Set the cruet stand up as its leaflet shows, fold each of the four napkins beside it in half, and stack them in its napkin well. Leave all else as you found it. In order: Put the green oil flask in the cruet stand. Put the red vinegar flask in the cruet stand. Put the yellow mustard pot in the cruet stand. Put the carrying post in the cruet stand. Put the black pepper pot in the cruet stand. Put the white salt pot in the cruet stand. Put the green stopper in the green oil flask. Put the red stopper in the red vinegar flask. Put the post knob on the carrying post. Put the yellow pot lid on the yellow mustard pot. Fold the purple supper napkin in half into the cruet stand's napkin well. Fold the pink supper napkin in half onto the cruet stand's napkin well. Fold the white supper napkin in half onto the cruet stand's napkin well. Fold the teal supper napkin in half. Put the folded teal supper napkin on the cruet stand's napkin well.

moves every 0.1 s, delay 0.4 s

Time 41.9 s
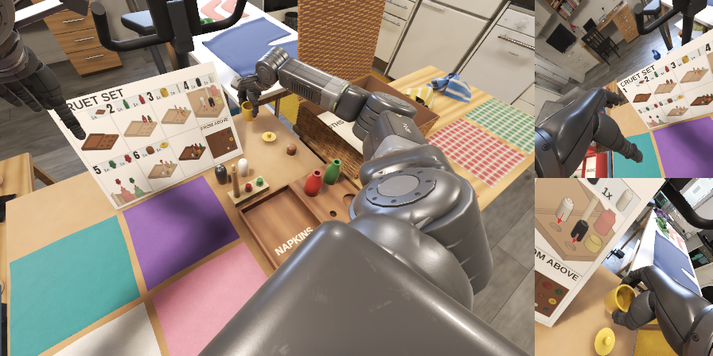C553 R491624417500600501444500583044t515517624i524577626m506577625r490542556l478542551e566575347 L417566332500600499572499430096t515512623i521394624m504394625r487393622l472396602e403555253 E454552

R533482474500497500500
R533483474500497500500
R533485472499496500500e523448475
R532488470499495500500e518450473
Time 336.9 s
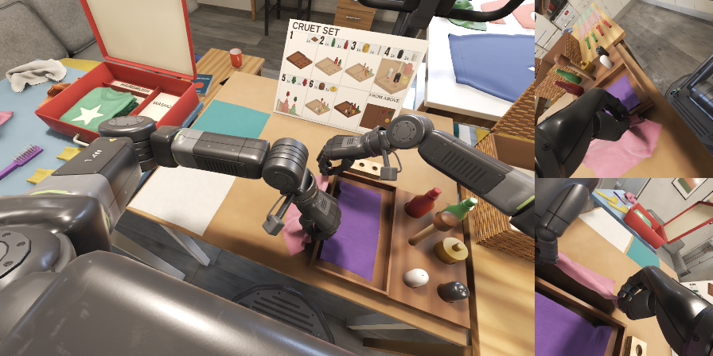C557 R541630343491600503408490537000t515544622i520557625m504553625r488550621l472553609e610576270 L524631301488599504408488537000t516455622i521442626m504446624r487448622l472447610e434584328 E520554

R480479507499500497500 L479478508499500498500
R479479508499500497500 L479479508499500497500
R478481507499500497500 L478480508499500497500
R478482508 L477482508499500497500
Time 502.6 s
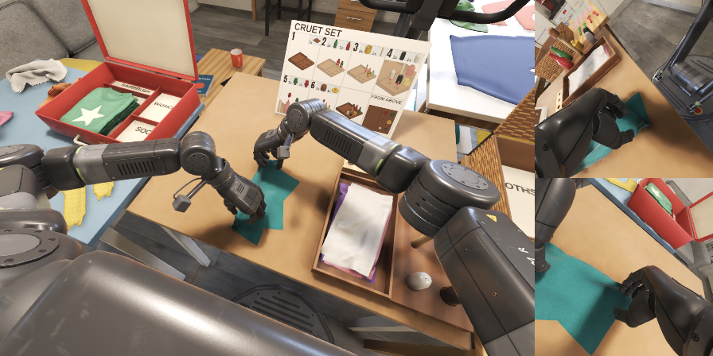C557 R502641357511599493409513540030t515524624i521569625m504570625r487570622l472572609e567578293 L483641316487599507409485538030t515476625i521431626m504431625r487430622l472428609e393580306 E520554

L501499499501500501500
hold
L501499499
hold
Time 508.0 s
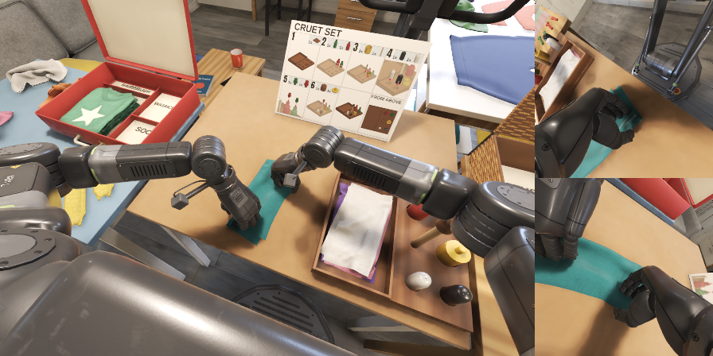C557 R514647341511598487424517563030t515524624i521570625m504570625r487570622l472572609e587581285 L477646317480596519425472560030t515476625i522431625m504431625r487430622l472428609e397581309 E520554

R503499490499505500500 L495500499500506501500i501500500
R502499491499504500500 L496500499500505501500
R502500493500503499500 L496500499500503500500
R501500495500502500500m500499499 L498499499500502500500
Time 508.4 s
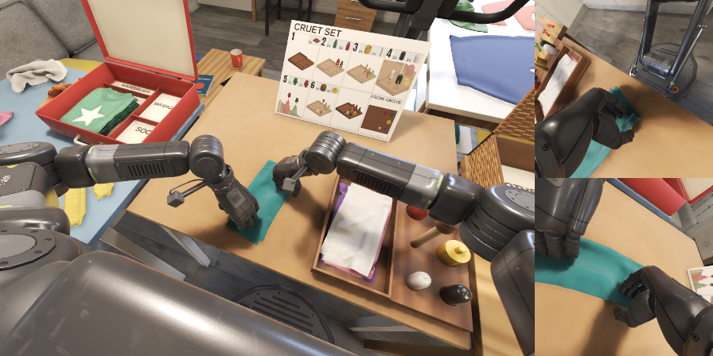C557 R514647338510599487428517568030t515524624i521569626m504570626r487570622l472572609e590582284 L476646317482596521429473565031t515476625i520431626m504431625r487430622l472428609e396581309 E520554

R501500497500501500500 Li500499500
Li500499499
hold
Rm501501500
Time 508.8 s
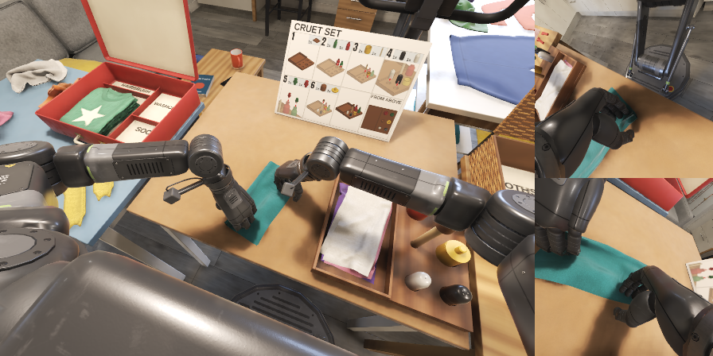C557 R515647335510598486433517572030t515524624i521569625m504570626r487570622l472572609e592582282 L474646317483596522434473570030t515476625i521431626m504431625r487430622l472428609e396580309 E520554

R500496499i500500501
R500492499m500501501 L501498499i500500501
R500488501 L501496499
R499486503500499501500 L501495499
R495487507501498502500t500495500i500505500m500505500r500505500l500505500 L501495499500499500500t500502500i500498500m500498500r500498500l500498500
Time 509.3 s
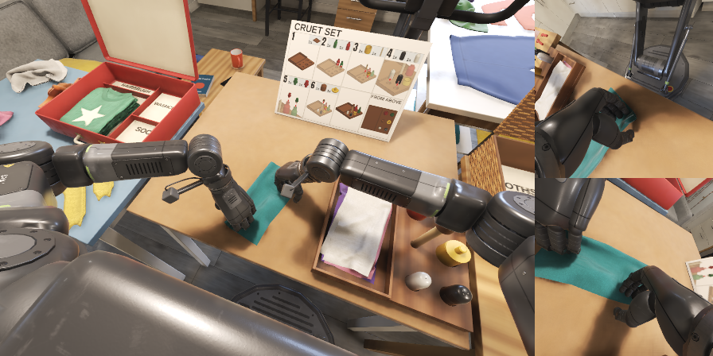C557 R515647335510598486433517573029t515524624i521569625m504569625r487570622l472572609e592583282 L474646317483596522435473571031t515476625i521431625m504431625r487430622l472428609e396580309 E520554

R491492514502496502500 L501496500499498499500
R488497518503495503500 L501497500498497497500
R487499520504494504500 L500499501497495496500
R487499520504494504500 L500499501496494496500
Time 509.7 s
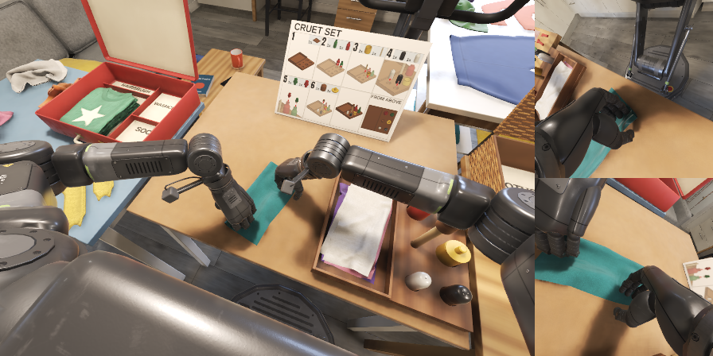C557 R515643335509598485433517572030t515524624i521569626m504570626r487570622l472572609e593581282 L474645317483596522435472571031t515476625i521430626m504431625r487430622l472428609e396580309 E520554

R487498520503494504500 L500500502496493496500
R487499520503494504500 L501500502496493495500
R487499520504495504500 L500500502497494495500
R487499520504495504500 L500500501497494495500
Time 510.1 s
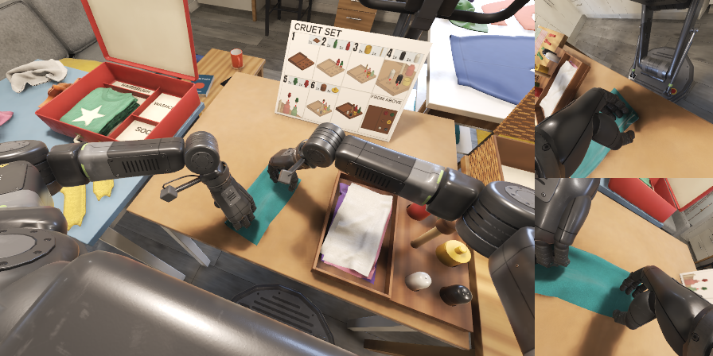C557 R510641342506599490428512568040t514520624i521574626m504575626r487575622l472577609e588581285 L474645317486597519431477568034t514478625i521428626m504429625r487428622l472426609e394579308 E520554

R488499520504494503500 L500501501496493495500
R490501517503495503500 L500501501496494496500
R492504512502497503500 L500500502497494496500
R496508506502498502500 L500500501498496497500
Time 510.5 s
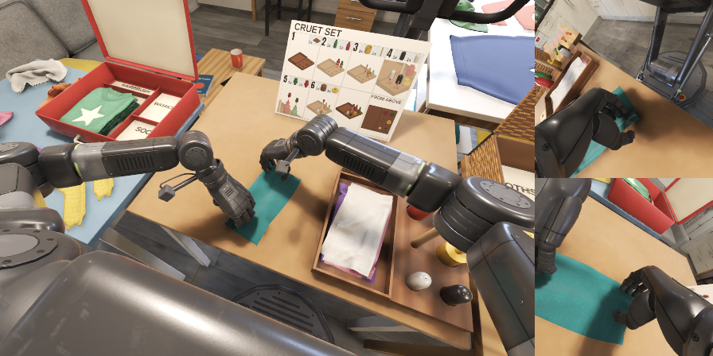C557 R504641351501600494422505562040t514519624i521574626m504575626r487575622l472577609e580582288 L474645318491599512423485562034t514478625i521428626m504429625r487428622l472426609e392578306 E520554

R499510502 L500501500499498498500
R501508500
R500503499
hold
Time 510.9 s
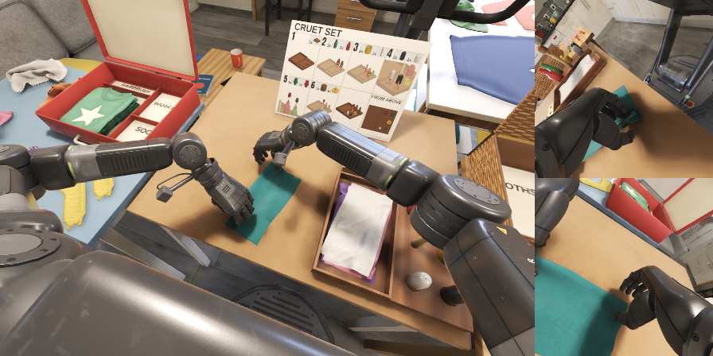C557 R500642359497600498417499556040t514519624i521574626m504575626r487575622l472577609e572583289 L475646318496600506417494556034t514478625i521428626m504429625r487428622l472426609e390577303 E520554

hold
hold
R500501499t501503500i500497500m500499500r500497500l501498500 L501500498499500499500
R500502500t501508499i500495499m500497499r500495500l501496500 L500502498498500497500t501498500i500501500r500502500l500501500
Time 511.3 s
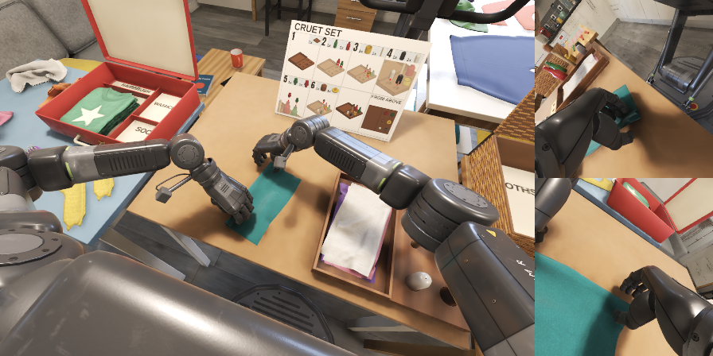C557 R499646360496600499417498556040t514519624i521574626m504575626r487575622l472577609e570585289 L474646319498600505416496554034t514478625i521428626m504429625r487428622l472426609e389577303 E520554

R500503499t500504500m500495499 L501502499498500497500i500502500m500501500
R501503499t500506499i500496499m500498499r500494500l500494500 L501502499499500498500
R501502499t500499500i500499500m500499500r500499500l500499500 L501501499499500498500
R500501499t500503500i500499500r500497500l500496500 L500501499499500498500
R499500500t501509498i500496499m500497500r500498500l500497500
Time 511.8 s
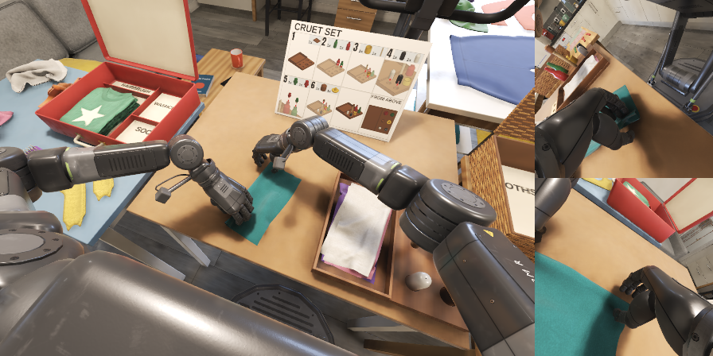C557 R499646360497600499417498556033t515524624i521571625m504573625r487571622l473574609e570585289 L474647318500600503416499554033t515477624i521429626m504429625r487429622l472427609e389577303 E520554

R499500500t500501501i500498501m500496501r500499500l500499500 L500499499499500499500t500498500i500502500m500503500r500502500l500502500
Rt500501500i500499500m500499500r500498500l500498500 Lt500495499i500503499m500501499r500506500l500507500
Rt499497501m500499500r500499500l500499500 L501499498t501489498i500506499m500503499
R502500498501500501500t500499501i500499500m500499500r500497500l500497500 L502500497t501483496i500509498m500504499r500505500l500505500
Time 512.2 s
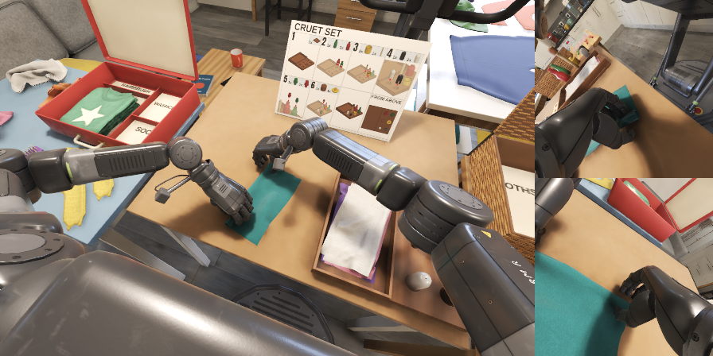C557 R499648360497600499417498556029t515526624i521569625m504571625r487568622l473570609e569586289 L475648319503600501416502554031t515476624i521430626m504430625r487430622l472427609e389577302 E520554

R503500497t500505499i500496499m500497499r500496500l500496500 L503499497
R504500497t500501500i500497500m500496500r500498500l500498500 L503499498t499505502i500499501m500500501r500500499
Rt500501500i500499500m500499500r500498500l500498500e502498501 L503498498t499507503i500499502m500503501r500501500l500502500
R502499498501500501500t501505499i500498500m500499500 L503499498
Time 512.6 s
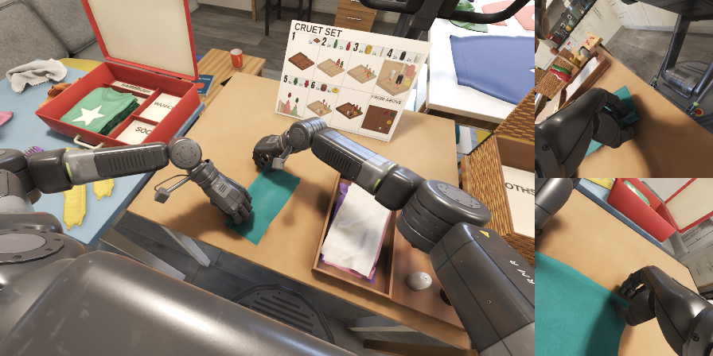C557 R499648360497600499417498556023t515529624i521567625m504569625r487566622l473568609e569586289 L475648318504600500416503554021t516469623i521435625m504432624r487435622l472433610e389577302 E520554

R503499497502500503500t500500501i500497500m500497500r500497500l500497500 L503499498501500502500t500499500i500501500m500501500r500504500l500504500
R504498497503500504500t500500501m500496500 L503498498502500503500t501489497i500506498m500502499r500505500l500505500
R504498497503500505500t499499502i500497501 L503498498503500504500t502481494i499509497m501504498r500505500
R503498498t500498500i500501500m500501500r500498500l500498500 L502498498t502482494i499509497m501505498
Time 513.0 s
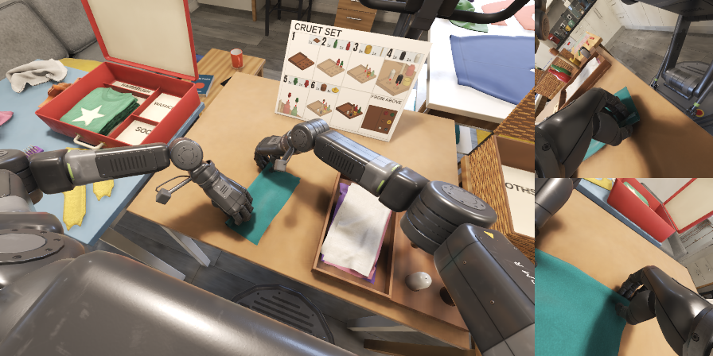C557 R499648360496600500417496556016t515533623i521564625m504565625r487563622l472565609e570586289 L476648318504600500416503554017t515468624i521437626m504435625r487437622l472435610e389578302 E520554

Rt501506498i500496499m500498499r500497500l500497500
Rt501514495i500492497m500495499r500496500l500496500 Li500506498m500502500l500501500
Rt502518494i500490497m500494498 Lr500501500
Lm500502500l500501500
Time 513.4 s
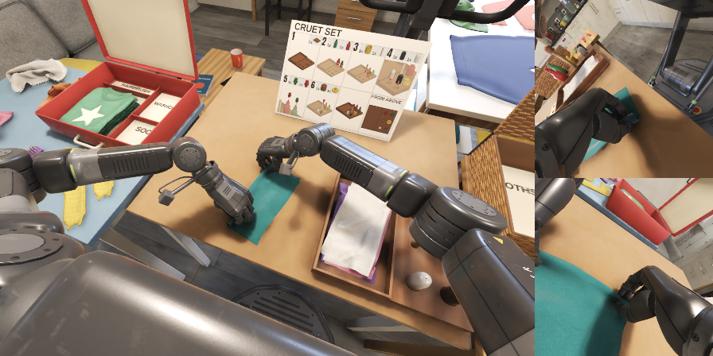C557 R500647359490599504417490555011t515535624i521561625m504562625r487560622l472562609e574588287 L476647317500600503416498554000t516457621i521443624m504439624r487442622l472440610e390578303 E520554

Rt501509496 L501499499t501493498m500501500r500501500l500501500
Rt501507497m500499500r500499500l500499500 Lt500495499i500505499r500501500l500501500
Rt501505498i499495499 Lt500497499i500504499l500501500
Rt501507497i499494498 Lt500495498i500506498r500502500l500502500
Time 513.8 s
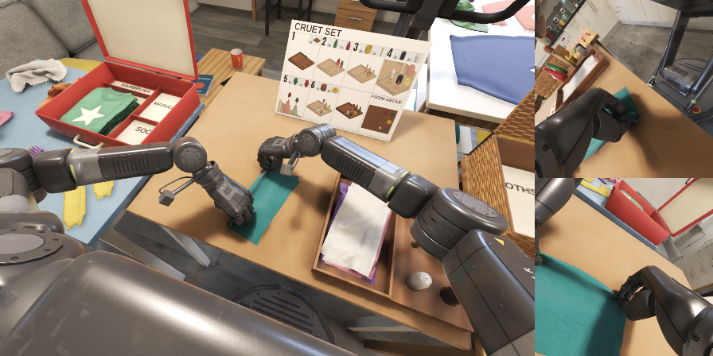C557 R501647359490599503417490555000t516544621i521557624m504558623r487556622l472558609e575588286 L477647317500600503416498554000t516456621i521443624m504442624r487443622l472441610e390578303 E520554

Rt501509497i499493498m500498500r500499500 Lt501490496i499509497m500503499
Rt501510496i500492497l500499500
R500496499 L501496499t501489495
R500492499t502511496m500498499r500499500 L502492498i500509497
R501487499 L502487498
R501484499i499491497 L502484498
R500482499m500498500r500499500l500499500 L503483498
R500483499 L503483498i499510497
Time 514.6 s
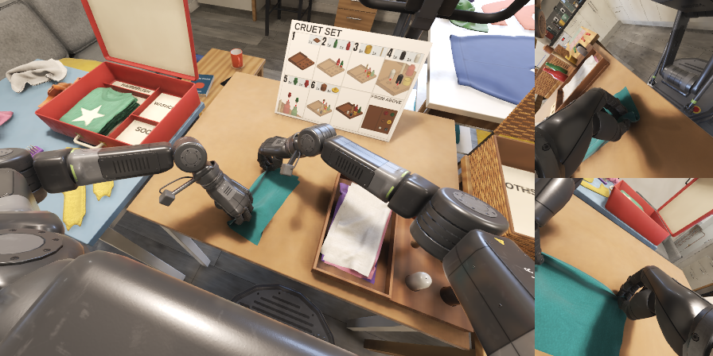C557 R500647359490599503417490555000t516545621i521557624m504556624r487555622l472556609e575588286 L477647317500600503416498554000t516455622i520443625m504443623r487446622l472444610e390578303 E520554

R501486499 L503486499
R501490499t501511495i499490497m500497499r500499500l501499500 L502490499
Lt502489496m500502500r500501500l500501500
Rt501512495
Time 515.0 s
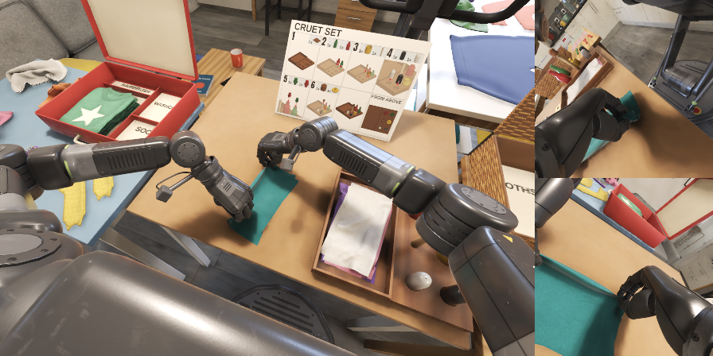C557 R500641359490599504417490555000t516545622i522557625m504556624r487554622l472556609e576585287 L477641317500600503416498554000t516455621i521442625m504444623r487446622l472444610e390576303 E520554

Ri499490496l500499500
Lt502488495i499511496m500502499r500501500
R501498499r500499500 L501498499l500501500
R502494498500499500500 L502495498500499500500
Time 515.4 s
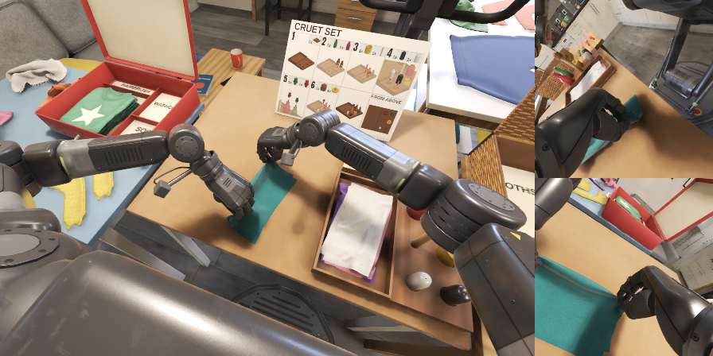C557 R500637359490599504417490555000t516545622i521557625m504555624r487553622l473555609e577584288 L478637317500600503416498554000t515455621i521443625m504444623r487446622l472444610e389575304 E520554

R503490498500498499500 L504490497500498500500
R504486498500497499500 L506486497499497500500
R504484498500497498500 L508484497499497500500
R505482497500496498500e504486505 L509481496499497500500
R506480497500495498500 L510479495499496500500
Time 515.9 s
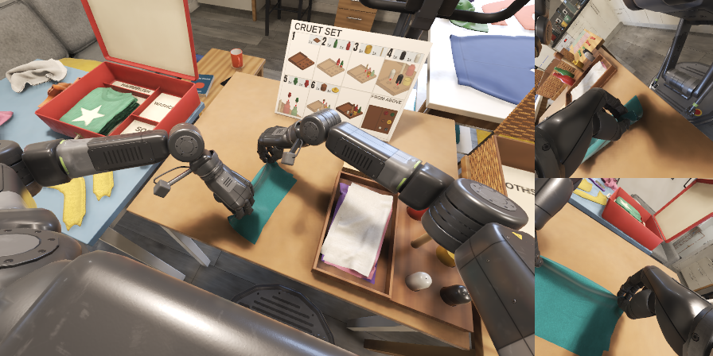C557 R501636359490599503417490555000t516545622i521557625m504555624r487552622l473554609e578584288 L478636316500600503415498553000t515455622i521443625m504444624r487447622l472446610e389575304 E520554

R508479496499495497500 L511479495499496500500
R508480496499496497500 L511481494499496500500
R508480496499496498500 L512481494499496500500
R509481495499496498500 L514481493499496500500
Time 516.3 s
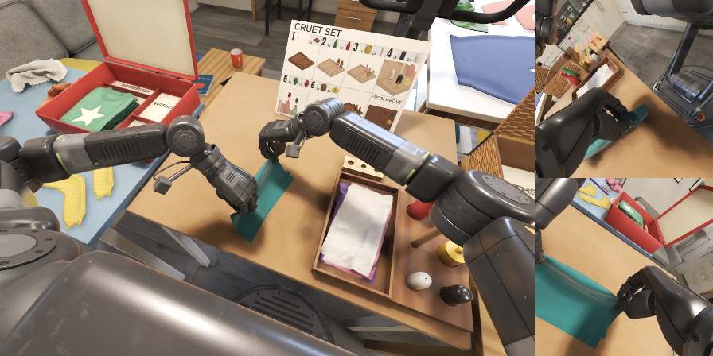C557 R502630358493600503414492550000t516545622i521557625m504555624r487552622l473554609e580580289 L481630315500600502413499549000t515455622i521443625m504444624r487447622l472446610e390574305 E520554

R510482495499496498500 L515482493500496500500
R511482495500496498500 L514483493500496500500
R510482495500496499500 L513484494500496500500e506498508
R509485496499496499500 L512485494500497500500e506498508
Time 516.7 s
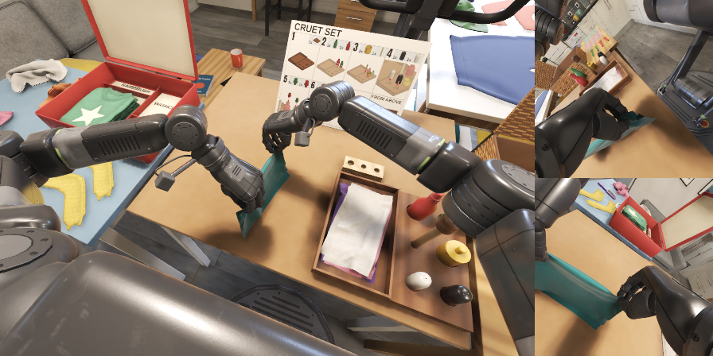C557 R506622357496600501411496545000t516545622i521557625m504555624r487552622l473554609e582575290 L486622313500600500410500544000t515455622i521443625m504444624r487447622l472446609e392574307 E520554

R507488497499497499500 L510488495500498500500e506498507
R505490497500498499500 L507491496500498500500
L504495498
R501498498
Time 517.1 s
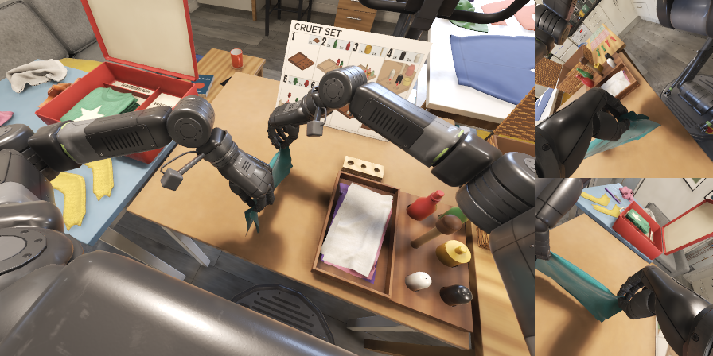C557 R510615355499600500408498540000t516545622i521557625m504555624r487552622l473554609e585571290 L492615311500600500408500539000t515455622i521443625m504444624r487447622l472446610e395574311 E520554

R501499499
L500499499
hold
hold
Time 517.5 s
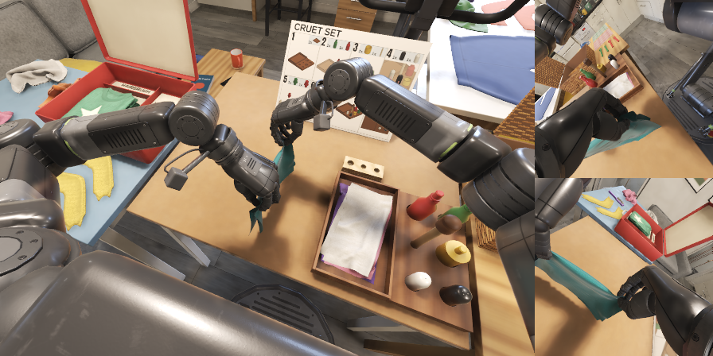C557 R511612355500600500407500537000t515545622i521557625m504555624r487552622l473554609e586569290 L494612310500600500407500537000t515455622i521443625m504444624r487447622l472446610e397574313 E520554

hold
R505498497 L506497497
R510496495 L511496494
R516494493 L517494492
R520493491 L522493491
R524492490 L525492490
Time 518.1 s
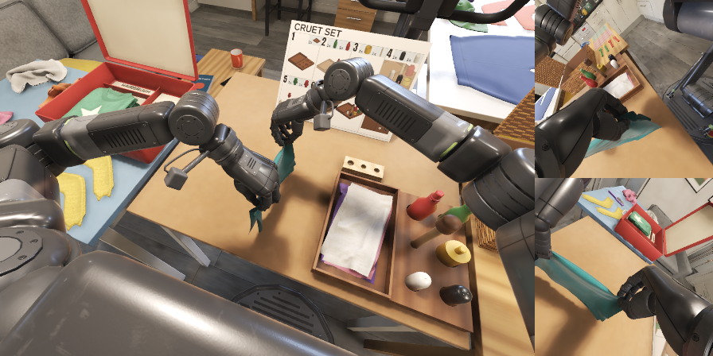C557 R512612355500600500407500537000t515545622i521557625m504555624r487552622l473554609e586569290 L494612310500600500407500537000t515455622i521443625m504444624r487447622l472446609e397574313 E520554

R526492489e521495490 L527491488
R526492489 L528491488
R526492489 L528493488
R527494489 L528495488
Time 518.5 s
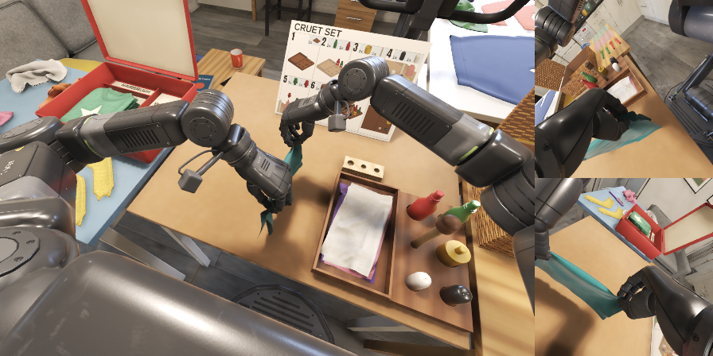C557 R519610352500600500407500537000t515545622i521557625m504555624r487552622l473554609e592569288 L502610307500600500407500537000t515455622i521443625m504444624r487447622l472446609e404576317 E520554

R527496489 L528497487501500499500
R527498488 L529498487
R527498488 L529498488
R527498489 L529498488
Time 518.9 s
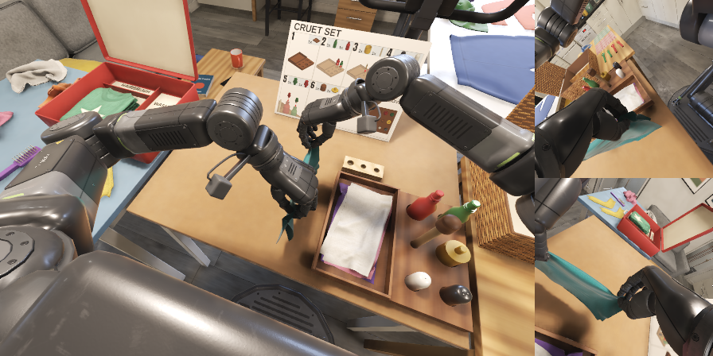C557 R529607348500600500407500537000t515545622i521557625m504555624r487552622l473554609e600567282 L513607303499600500407500537000t515455622i521443625m504444624r487447622l472446609e416579324 E520554

R527498489 L528498487
R526498488e517497483 L527498487
R526498488e516496484 L527498488
R526498489 L528498488
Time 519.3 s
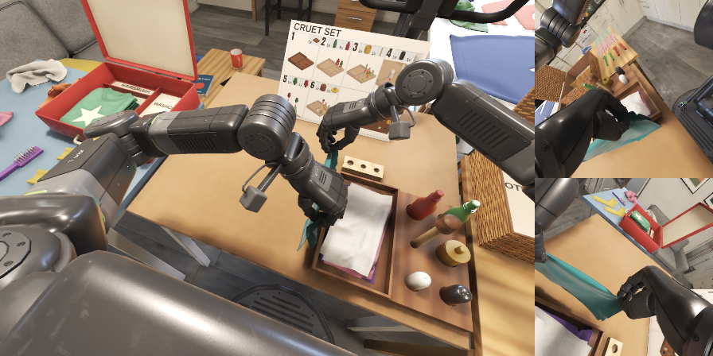C557 R540607343500600500407499537000t515545622i521557625m504555624r487552622l473554609e608568276 L525607298500600500407500537000t515455622i521443625m504444624r487447622l472446609e430582328 E520554

R526499489 L528499488
R526498489 L528498488
R526498488 L527499488
R526499488 L527499488
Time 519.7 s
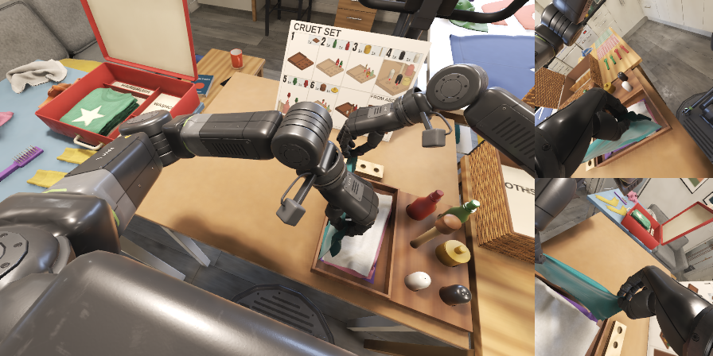C557 R551606339500600500407500537000t515545622i521557625m504555624r487552622l473554609e615567269 L536606293500600500407500537000t515455622i521443625m504444624r487447622l472446609e444583330 E520554

R526499489 L527500488
R525500489 L527501488
R525500489 L526502489
R525501489e509496484 L526503489
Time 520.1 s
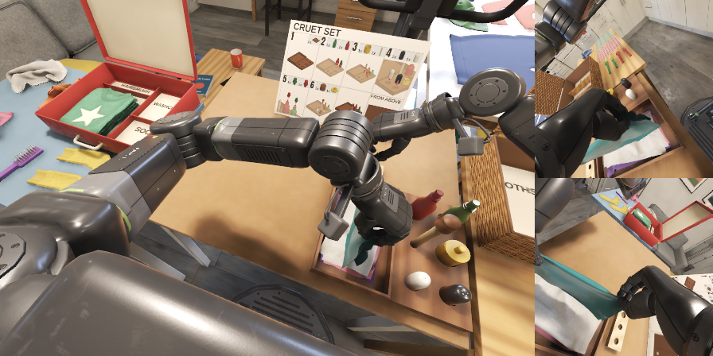C557 R563606334500600500407499537000t515545622i521557625m504555624r487552622l473554609e621567261 L548606289500600500407500537000t515455622i521443625m504444624r487447622l472446610e458583329 E520554

R524502490 L524505490
R519505492 L518509492
R513509494 L511514495
R506511497 L504515497
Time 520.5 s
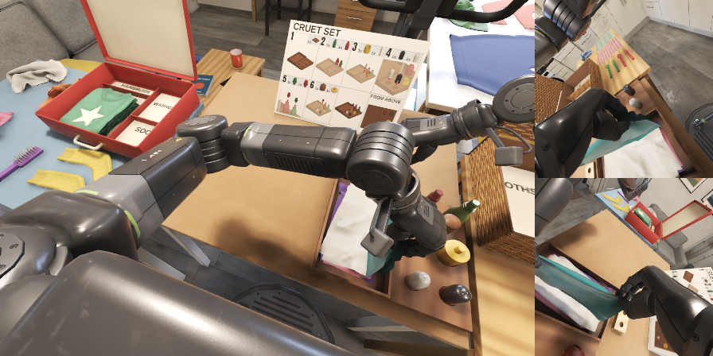C557 R574606330499600500407499537000t515545622i521557625m504555624r487552622l473554609e625567254 L560607284500600500407500537000t515455622i521443625m504444624r487447622l472446609e470583327 E520554

R501511498 L501512499
R499506499 L499506500
R499501500500500499500 L499502499
hold
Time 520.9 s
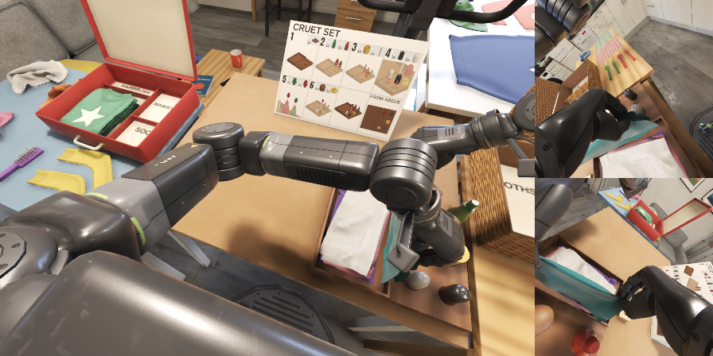C557 R581610327499600500407499537000t515545622i521557625m504555624r487552622l473554609e627567249 L567612282500600500407500537000t515455622i521443625m504444624r487447622l472446610e477585324 E520554

hold
hold
hold
R498498500 L498499500
